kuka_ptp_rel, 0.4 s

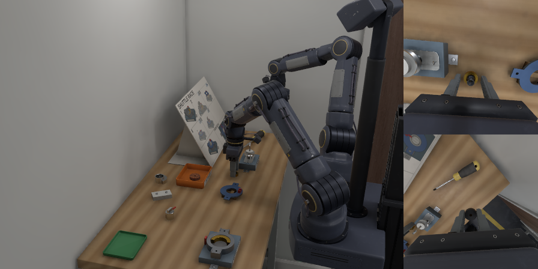R joints 67 6 39 98 -23 69 -164, 346 -455 999, 0 0 -100, -61 -80 0, 26. L joints -44 60 -4 77 -14 57 55, 437 -137 870, 0 0 -100, -8 100 0, 48. Torso joints 482. Base. Camera -4 1431 1737, 32 -86 -40, -94 -34 0

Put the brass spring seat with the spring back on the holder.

R: GRIP(17.0)
L: PTP_REL {A1 0.02, A2 0.40, A3 -0.04, A4 -0.06, A5 -0.01, A6 -0.29, A7 0.04}
